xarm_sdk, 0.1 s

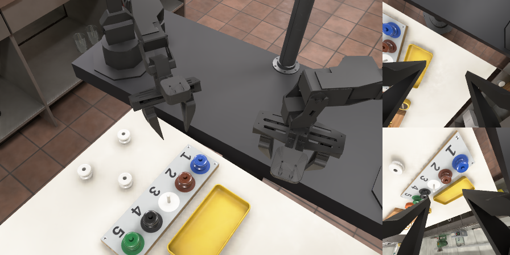R 322 -74 157, 28 41 -87, -84 54 -1, 54. L 285 173 199, -2 4 -100, -17 98 4, 66. Camera 682 208 768, -51 -33 -80, -55 84 0
right.set_servo_cartesian([321.5, -74.1, 156.7, -179.1, 29.5, -122.5])
right.set_gripper_position(695)
left.set_servo_cartesian([284.6, 172.6, 198.9, 177.5, -0.7, -170.3])
left.set_gripper_position(850)

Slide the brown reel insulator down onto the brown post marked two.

finish()
